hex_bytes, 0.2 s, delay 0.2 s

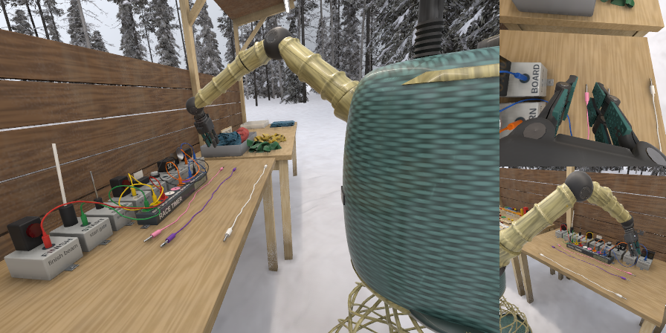R -223 204 1336, 19 86 47, 89 5 -46, 30. Base. Camera 368, -2 26 97, 100 9 0

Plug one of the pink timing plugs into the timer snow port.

76D8728BC889990741BC3800800800
